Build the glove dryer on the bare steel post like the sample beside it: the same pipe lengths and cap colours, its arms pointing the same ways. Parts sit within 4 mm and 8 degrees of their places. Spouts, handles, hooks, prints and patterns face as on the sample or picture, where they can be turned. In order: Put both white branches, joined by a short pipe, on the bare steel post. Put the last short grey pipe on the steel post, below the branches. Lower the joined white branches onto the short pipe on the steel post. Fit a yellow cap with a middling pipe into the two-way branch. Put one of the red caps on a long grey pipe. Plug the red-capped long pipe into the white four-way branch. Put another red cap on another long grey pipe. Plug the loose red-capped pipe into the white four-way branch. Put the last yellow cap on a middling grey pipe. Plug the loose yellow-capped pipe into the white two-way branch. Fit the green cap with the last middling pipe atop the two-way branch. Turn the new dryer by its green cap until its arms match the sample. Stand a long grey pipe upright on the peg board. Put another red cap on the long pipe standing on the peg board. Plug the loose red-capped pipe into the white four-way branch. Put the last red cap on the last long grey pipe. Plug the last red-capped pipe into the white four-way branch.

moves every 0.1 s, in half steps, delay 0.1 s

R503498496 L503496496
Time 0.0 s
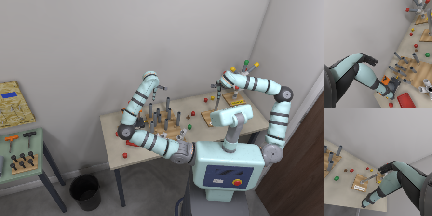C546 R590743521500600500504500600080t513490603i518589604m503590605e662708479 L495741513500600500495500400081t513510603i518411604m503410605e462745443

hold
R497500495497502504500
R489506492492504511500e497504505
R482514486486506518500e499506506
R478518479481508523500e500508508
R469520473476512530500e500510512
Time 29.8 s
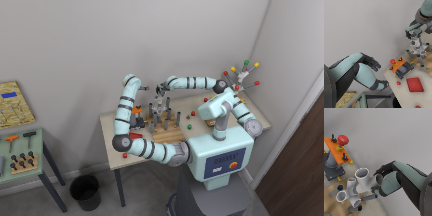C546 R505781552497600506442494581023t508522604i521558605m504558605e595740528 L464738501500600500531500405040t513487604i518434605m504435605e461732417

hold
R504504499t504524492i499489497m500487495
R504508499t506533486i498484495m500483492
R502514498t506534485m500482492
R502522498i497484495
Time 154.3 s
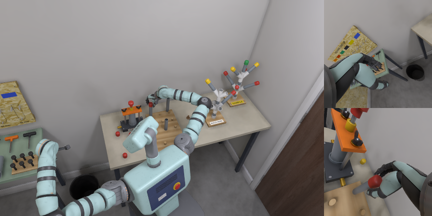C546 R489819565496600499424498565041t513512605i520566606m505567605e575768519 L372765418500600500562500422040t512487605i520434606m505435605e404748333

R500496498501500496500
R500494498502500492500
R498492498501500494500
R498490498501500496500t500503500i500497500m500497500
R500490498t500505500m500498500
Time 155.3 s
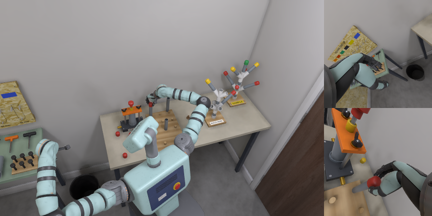C546 R488817565501600499424501565030t513519604i520561605m505562605e573768520 L372765418500600500562500422040t512487605i520434606m505435605e404748333

Rt500504500i500495500m500493500
Rt500501500i500499500m500501500
Rt501509498i500498499m500499498
Rt501517495i499495498m500495497
Rt501518495i499492498m500492497
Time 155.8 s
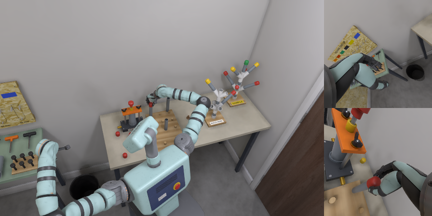C546 R488817565501600500424501565025t513520604i520558605m505559605e573768520 L372765418500600500562500422040t512487605i520434606m505435605e404748333

Rt501513497i499494499m500493498
Ri499493498
hold
hold
R502478498
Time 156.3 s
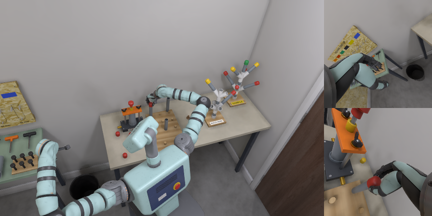C546 R488817565501600500424501565024t513521604i520557605m505558605e573768520 L372765418500600500562500422040t512487605i520434606m505435605e404748333

R504460499
R515454497503496496500
R532454492504490491500
R560458487505484483500
R587462485509478477500t502515496i499493499m500492498
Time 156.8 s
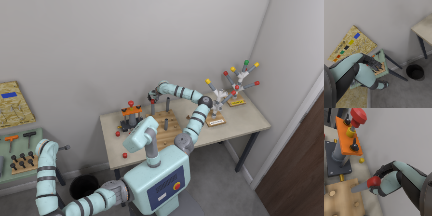C546 R494807564506600502421503561024t513521604i520557605m505558605e576765518 L372765418500600500562500422040t512487605i520434606m505435605e404748333

R599466483507476475500t502517495i499492498m500491497
R604468482505476473500t502519494i499491498
R605470482505474473500
R605472482503474472500m499491497
R604472480502476470500
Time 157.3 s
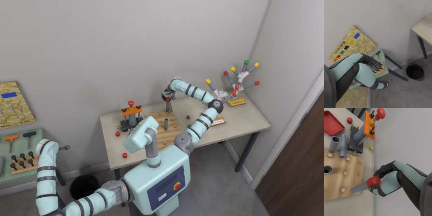C546 R521799560527595513411520542023t513522604i521557605m506558605e589761507 L372765418500600500562500422040t512487605i520434606m505435605e404748333

R606470480502476470500
R606470480500478469500
R606470480498478469500
R606472480498478467500e525502466
R605474482498480467500
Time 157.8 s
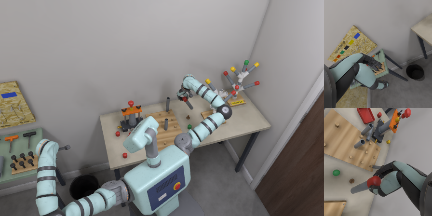C546 R551791555549585522413544523023t513522604i521557605m505558605e599759494 L372765418500600500562500422040t512487605i520434606m505435605e403748333

R601478483496482469500
R593484486496484471500
R567492493496488479500
R541500498496492487500
R522504500500496492500t501515496m500492497
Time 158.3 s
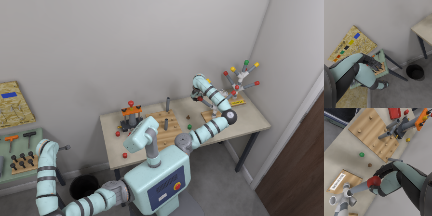C546 R574788553563572528423563509023t513522604i521557605m505558605e605759485 L372765418500600500562500422040t512487605i520434606m505435605e403748333

R513502498501500496500t500512497i498493498m500493498
hold
hold
Rt501513497
hold
hold
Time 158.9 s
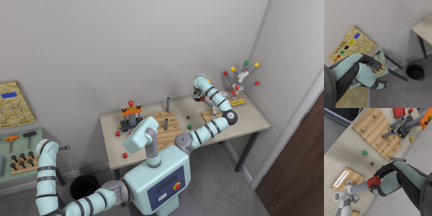C546 R576788553565571529425565508024t513521604i520557605m505558605e605759484 L372765418500600500562500422040t512487605i520434606m505435605e403748333

hold
hold
R498496498
hold
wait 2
R500502498502498500500
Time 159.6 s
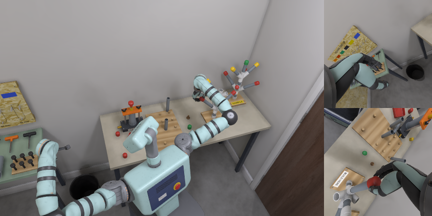C546 R576788553565571529425565508024t513521604i520557605m505558605e605759484 L372765418500600500562500422040t512487605i520434606m505435605e403748333

R500506498504496501500
R503506496506496499500
R505504497
R506504499
R508506502
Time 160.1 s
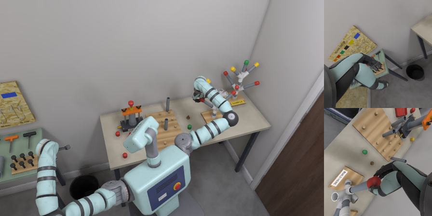C546 R576790553564570532425565508024t513521604i520557605m505558605e606760482 L372765418500600500562500422040t512487605i520434606m505435605e403748333

R510508502
R510506502
R506502501
hold
hold
hold
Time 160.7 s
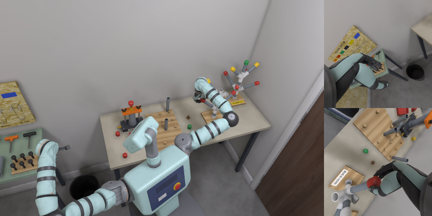C546 R578792554564570532425565508024t513521604i520557605m505557605e607760482 L372765418500600500562500422040t512487605i520434606m505435605e403748333

hold
Rt501516495i499493498m501492497
R504500499t502524492i499489497m500488495
R508502502500498502500t502525491i499488497
R510504502t502525491i498487496m500487495
R512506502t502528489i498485495m500485494
R514508503t503531487i498483495m500484493
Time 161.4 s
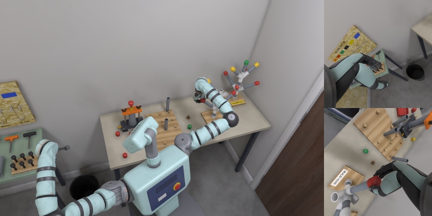C546 R578793554563570533424565507022t513522604i520557605m505557605e607760481 L372765418500600500562500422040t512487605i520434606m505435605e403748333

R515510505t504534484i498482494m499482492
R517512505
R517512505
R517510505
hold
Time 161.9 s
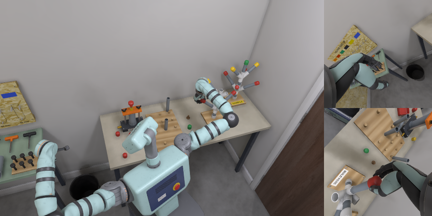C546 R579794554563570533424565507021t512523604i521556605m505557605e607761481 L371766418500600500562500422040t512487605i520434606m505435605e403748333

hold
R513508505
hold
R513508505t506535483i496481493m500481491
R517510505t506536482i496480493m500480491
R519514506e502508502
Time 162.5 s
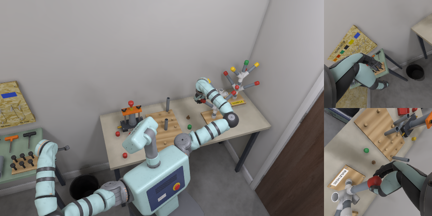C546 R580794554563570533424565507021t512523604i521556605m506557605e607761481 L371766418500600500562500422040t512487605i520434606m505435605e403748333

R521516508
R521516508
R521516506t508537481
R521516506
R521516506
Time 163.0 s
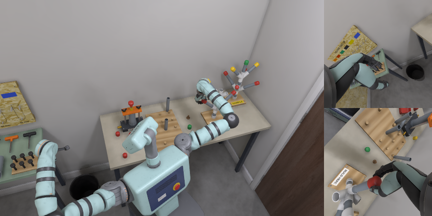C546 R582796555563570533424565507022t511522604i521555605m508557605e608762481 L371766418500600500562500422040t512487605i520434606m505435605e403748333

R519514506t509537482i496482493m496481492
R519514508t506536483m496482493
hold
hold
Rt507537482m501482492
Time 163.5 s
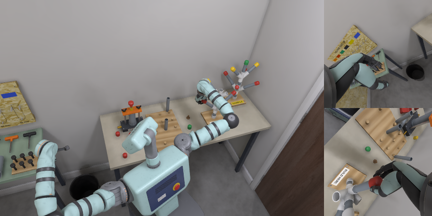C546 R582797556563570533424565507021t510522604i520555605m503557605e608762480 L371766418500600500562500422040t512487605i520434606m505435605e403748333

R516508503t504522493i498490497m501489496
R512504502t500502500i500499500m500499500
R509502504t500499500i500501500m500501500
R508502502t500499500i500501500m500501500
R504500499t500498500i500502500m500502500
R500496498t500498500i500502500m500502500
R493488495t502491500i500508500m501508500
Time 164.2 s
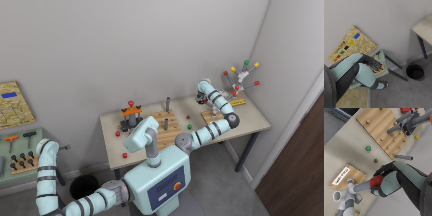C546 R583798556563570533424565507026t509520604i520558605m503559605e608762480 L372765419500600500562500422040t512487605i520434606m505435605e403748333

R482476490t502493500i499509500m502508500
R469474490t503495500i499506500m502506500
R454482495m502501500
R436494504499500504500
R418510514496500509500i500499500
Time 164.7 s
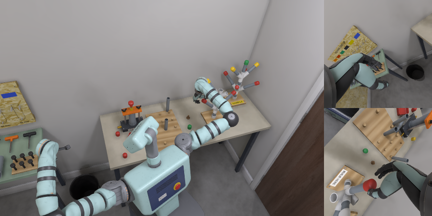C546 R576793555563570533424565508041t512513604i520566605m505567605e606760483 L372765418500600500562500422040t512487605i520434606m505435605e403748333

R404522520493500513500m500499500
R402528523493500517500
R401528525494500519500
R401528525494498519500
R402530523494498519500
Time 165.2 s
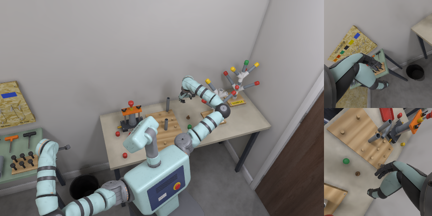C546 R550800560554579528417555504040t512513604i520565605m505566605e597760499 L372765419500600500562500422040t512487605i520434606m505435605e403748333

R402532523494498521500
R401532525494498521500
R402532523494500521500e441512550
R400532521494500521500e440512545
R400530519494498521500e438518543
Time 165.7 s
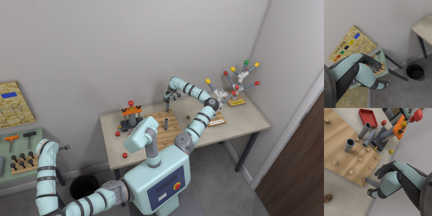C546 R522810567539590522408539500040t512513604i520565605m505566605e582763513 L372765419500600500562500422040t512487605i520434606m505435605e403748333

R401532517494498519500e435520540
R401532515494498519500
R402532513494498521500
R400534511494500521500
R400534511496500522500
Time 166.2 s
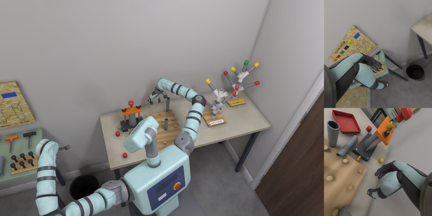C546 R494819572522596515403522497040t512513604i520565605m505566605e565769524 L372765418500600500562500422040t512487605i520434606m505435605e404748333

R402534511496500522500
R402536511494500521500
R402538511494498519500
R404540512496498520500
R410542511496500520500
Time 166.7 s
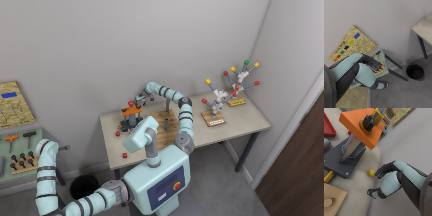C546 R465830575504600508400504496040t512513604i520565605m505566605e544780529 L372765418500600500562500422040t512487605i520434606m505435605e404748333

R429542506496500518500
R458536504498500512500
R483526503
hold
R502498498502500502500
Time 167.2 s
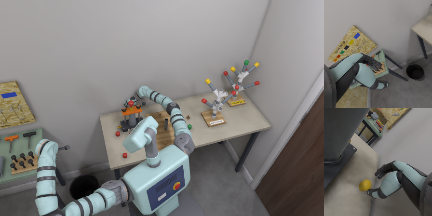C546 R448841577492600504400492495040t512513604i520565605m505566605e527791528 L372765418500600500562500422040t512487605i520434606m505435605e404748333

hold
R502498498
R502502498
R500512498502500500500
R500522498e490508498
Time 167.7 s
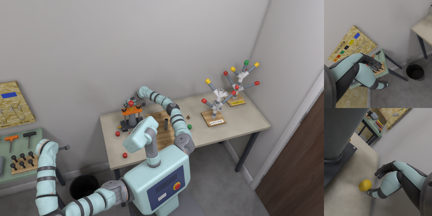C546 R448842577491599504401491495040t512513604i520565605m505566605e527792528 L372765418500600500562500422040t512487605i520434606m505435605e404748333

R501530496
R503530496t500501500
R502526498t501506500i500497500m500498500
R502516498t500502500i500499500m500499500
Rt500504500i500498500m500498500
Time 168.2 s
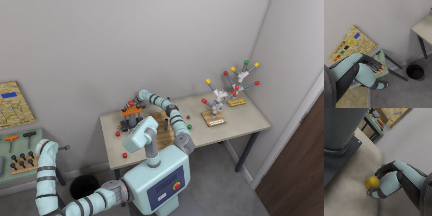C546 R448850577491599505401491495039t513514604i520565605m505565605e526796527 L372765418500600500562500422040t512487605i520434606m505435605e404748333

R503498496t501511498i500494499m500494499
Rt500502500i500497500m500496500
Rt500506500i500492500m500492500
Rt500498501i500500501m500497501
Rt500508499i500497499m500498499
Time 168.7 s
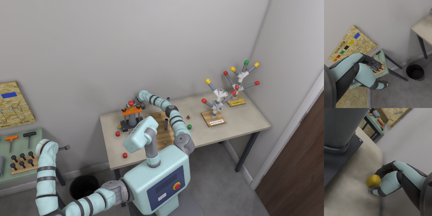C546 R448851577491599505401491495027t513520604i520560605m505560605e526796527 L372765418500600500562500422040t512487605i520434606m505435605e404748333

Rt501516496i499495498m500497498
Rt501514496
Rt501512497i499492499m500495499
hold
hold
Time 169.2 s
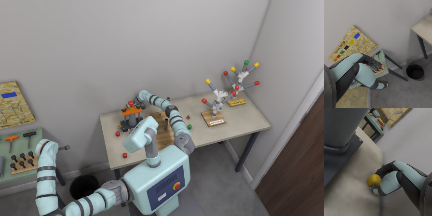C546 R448851577491599505401491495023t513523603i520561605m505558604e526796527 L372765418500600500562500422040t512487605i520434606m505435605e404748333

hold
hold
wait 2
R505496497
hold
hold
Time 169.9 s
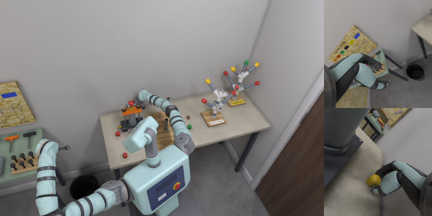C546 R448851577491599505401491495023t513523604i520560606m505558605e526796527 L372765418500600500562500422040t512487605i520434606m505435605e404748333

hold
R502480498
R507462497
R518440491500502500500
R531422488500504500500
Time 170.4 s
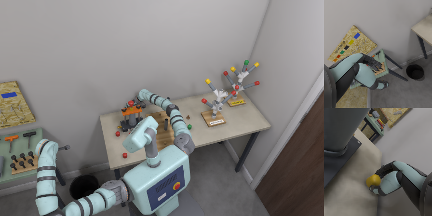C546 R449847577491599505401491495023t513523604i520560606m505558605e527794528 L372765418500600500562500422040t512487605i520434606m505435605e404748333

R541412488498508498500t503514496i499491497m500495498
R545408487496512497500t503516495i499490497m500494498e553438502
R548408485496514497500t503518495i499489497m500493498
R548408485496514497500
R548408483495512497500t502519494i498488497m500493498
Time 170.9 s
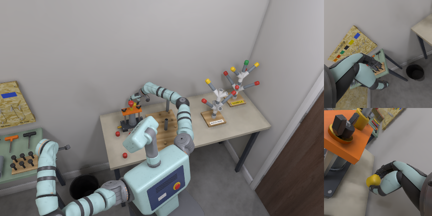C546 R459825574493600505400493504023t514523604i520560605m505557604e544779529 L372765418500600500562500422040t512487605i520434606m505435605e404748333

R547408481495512497500
R545408476497514495500
R545410470497514495500
R540412463497514495500e533452480
R538414454497514495500
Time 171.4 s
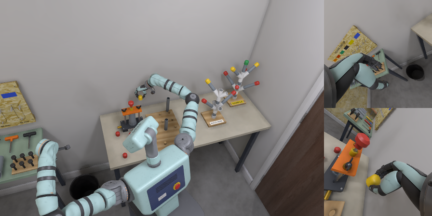C546 R471800568497600503402496517022t514523604i520560605m505557605e557766525 L372765418500600500562500422040t512487605i520434606m505435605e404748333

R535416448497512495500
R533416445496512497500
R531422447496508497500
R528430452498504498500
R520446463
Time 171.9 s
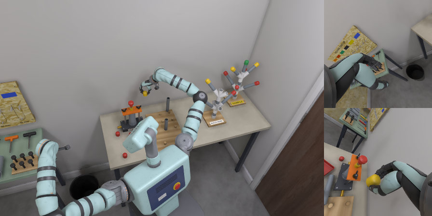C546 R481779554500600501404500528022t514523604i520560605m505557605e567756519 L372765418500600500562500422040t512487605i520434606m505435605e404748333

R513464474
R507480487t501516495i499490498m500495499
R503492496t501513496i499491498m500497499
hold
Rm500496499
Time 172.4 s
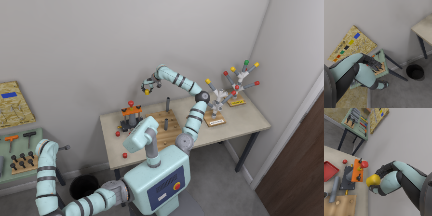C546 R484771549500600501404500529023t513523604i520560605m505557605e569753517 L372765418500600500562500422040t512487605i520434606m505435605e404748333

B500500499
B499500491
B497501476
B495501459
B493501446
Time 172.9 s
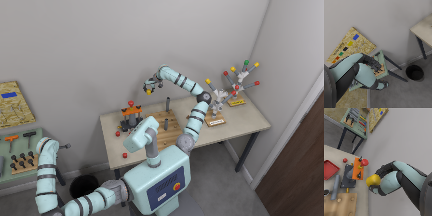C546 R486771549501600500405500531023t513523604i520560605m505557605e573753514 L372765421500600500561500421040t512487605i520434606m505435605e402748336

B493501438
B492502435
B492502438
B493501445
B495501457
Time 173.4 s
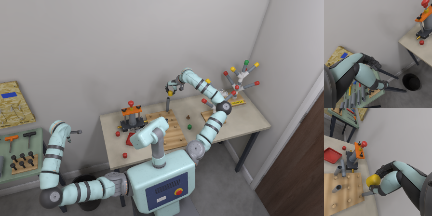C546 R526771547500600500415500553023t513523604i520560605m505557605e600753494 L385765449500600500540500408040t512487605i520434606m505435605e393748359

B497500473
B499500489
hold
hold
hold
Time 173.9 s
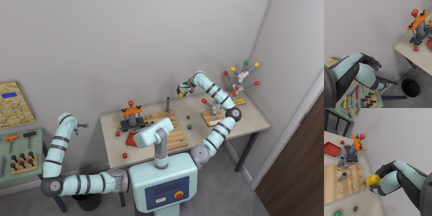C546 R540771544500600500420500560023t513523604i520560605m505557605e609753484 L391765460500600500532500405040t512487605i520434606m505435605e391748369

hold
hold
hold
hold
R498500498
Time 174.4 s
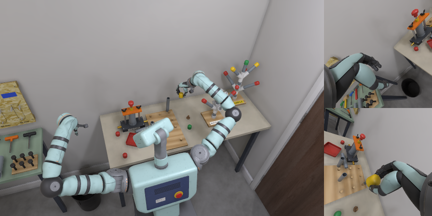C546 R540771543501600500420500560023t513523604i520560605m505557605e609753484 L390765459500600500532500405040t512487605i520434606m505435605e391748368

R493512495502502500500
R485528491
R474552487504504503500
R462572484505506503500
R459582482505508503500i499490498
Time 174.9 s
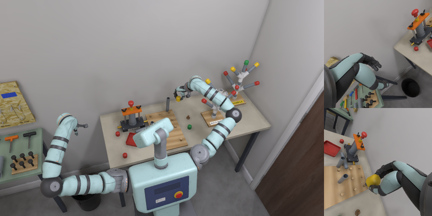C546 R535780542500600503422498562023t513523604i520560605m505557605e610755484 L390765459500600500532500405040t512487605i520434606m505435605e391748368

R455588479507508504500t502516495i498489497m500494498
R455588479507508504500t502518494i498488497
R457588479505506503500m500493498
R461586480504504503500
R465578483t502518494e478520526
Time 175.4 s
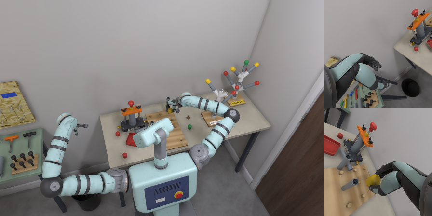C546 R523805537498600508426493567022t514523604i520560605m505557605e610761487 L390765459500600500532500405040t512487605i520434606m505435605e391748368

R478558489t502515495i499489497m500495498e484512519
R491534494t501513496i499490498m500496499
R499516496i499491498
R503508496m500497499
hold
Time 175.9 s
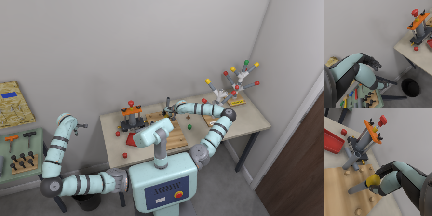C546 R518817535497600509427492567023t514523604i520560605m505557605e606764492 L390765459500600500532500405040t512487605i520434606m505435605e391748368

hold
R500496500
hold
hold
R500500500498500498500
R500504500
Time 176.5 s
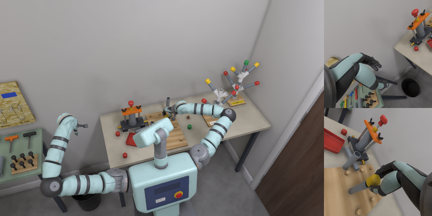C546 R518817535497600509427492567023t513523604i520560605m505557605e606764492 L390765459500600500532500405040t512487605i520434606m505435605e391748368

R500508500498500498500
R502510500
R502512498
R500512498
R500506498
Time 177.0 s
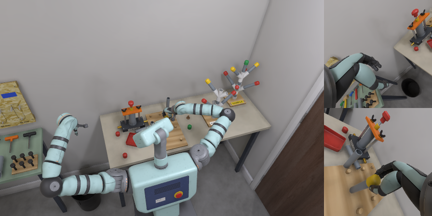C546 R518820536499600507426495568023t513523604i520560605m505557605e605765493 L390765459500600500532500405040t512487605i520434606m505435605e391748368

hold
Rt502514496i498489498m500495498
Rt502516495i498488497m500494498
Rt503522492i498485496m500491497
R502504498t504532485i498480493m500486494
R502508498t505533484
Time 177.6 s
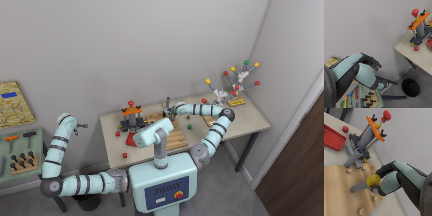C546 R518821536499600507426494567022t513523604i520560605m505557605e605766493 L390765459500600500532500405040t512487605i520434606m505435605e391748368

R502510498t505533484i497479493m499486494
R502514498t505533484
R500514500i497478493
R500516500
R502518498
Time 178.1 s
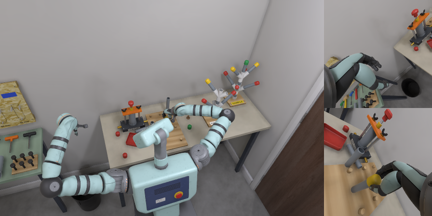C546 R518823536499600508426494567021t513524603i519560605m504556604e605767493 L390765459500600500532500405040t512487605i520434606m505435605e391748368

R502520498
R502520500
R502520500
R502518498
Ri497477492m501489496
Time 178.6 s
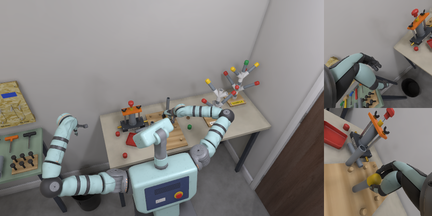C546 R518826536499600508426494568019t513525603i520560605m504554604e605768494 L390765459500600500532500405040t512487605i520434606m505435605e391748368

hold
hold
R502506498t505528488i497480494m500492498
R502500498t503521492i498486496m500494498
Rt501507498i499495499m500498499
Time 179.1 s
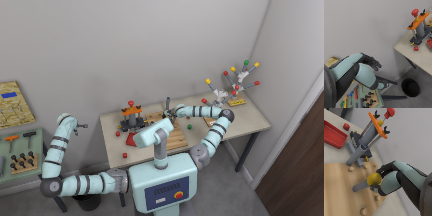C546 R518826536499600508427494568019t513525603i521560605m505554604e605768494 L390765459500600500532500405040t512487605i520434606m505435605e390748368

R500500498t500499500i500501500m500500499
Rt500499500m500501500
Rt500499500i500502500m500502500
Rt500499500i500502500m500503500
Rt500493500i500505500m500507500
